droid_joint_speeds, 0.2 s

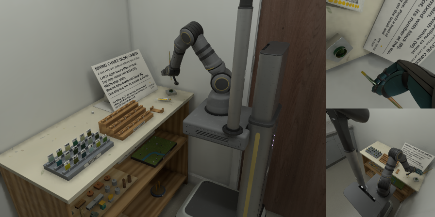R joints -20 29 -37 126 42 -36 -92, 485 -243 944, 6 -95 -32, 98 11 -14, 4, tips 13 31 105, 17 47 106, 3 49 105. Torso joints 535. Base. Camera -331 1160 1535, 47 -75 -46, -86 -52 -3

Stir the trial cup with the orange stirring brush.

[0.04, 0.08, 0.04, -0.01, -0.04, -0.04, 0.10, 1.00, 0.000, 0.000, 0.000, 0.000, 0.000, 0.000, 0.000, 0.000, 0.000, 0.000, 0.000, 0.000, 0.00]
